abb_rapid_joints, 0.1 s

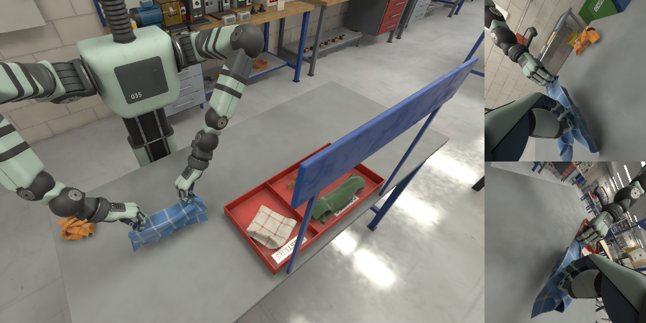R joints 129 30 -3 113 -22 -17 -107, 429 -214 114, 12 -2 -99, 9 100 -1, 0, tips 13 41 103, 18 54 105, 3 53 106, -11 49 103. L joints 114 11 38 111 2 5 -84, 424 -31 114, 13 -1 -99, -11 99 -2, 0, tips 13 -39 104, 17 -52 105, 3 -51 105, -11 -45 103. Torso joints 835. Base. Camera 923 -155 770, -58 39 -72, 57 82 -1
T_ROB_R: MoveAbsJ [128.5,30.2,-2.9,113.0,-21.7,-17.0,-107.2], vmax, fine, tool0;
T_ROB_R: g_MoveTo 0.0;
T_ROB_R: Set_thumb [12.7,41.4,103.1];
T_ROB_R: Set_index [18.3,54.1,104.6];
T_ROB_R: Set_middle [2.9,53.1,105.8];
T_ROB_R: Set_ring [-10.8,48.9,102.7];
T_ROB_L: MoveAbsJ [113.7,11.4,38.0,110.8,2.3,4.9,-83.5], vmax, fine, tool0;
T_ROB_L: g_MoveTo 0.0;
T_ROB_L: Set_thumb [12.9,-39.1,103.5];
T_ROB_L: Set_index [16.9,-51.9,105.2];
T_ROB_L: Set_middle [3.4,-50.7,105.2];
T_ROB_L: Set_ring [-10.6,-45.5,102.5];
Set_torso [834.7];
Set_base [0.0,0.0,0.0];

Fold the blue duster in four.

T_ROB_R: MoveAbsJ [130.3,30.2,-3.0,112.6,-21.5,-17.3,-106.2], vmax, fine, tool0;
T_ROB_R: Set_thumb [16.3,64.5,89.3];
T_ROB_R: Set_index [17.3,41.0,100.0];
T_ROB_R: Set_middle [3.5,42.9,101.7];
T_ROB_R: Set_ring [-10.8,48.5,102.6];
T_ROB_L: MoveAbsJ [115.0,11.3,38.5,110.1,2.7,4.7,-82.6], vmax, fine, tool0;
T_ROB_L: Set_thumb [16.7,-63.2,89.4];
T_ROB_L: Set_index [16.6,-35.9,99.1];
T_ROB_L: Set_middle [3.9,-40.9,101.0];
T_ROB_L: Set_ring [-10.6,-45.4,102.5];
Set_base [0.0,-0.1,0.0];
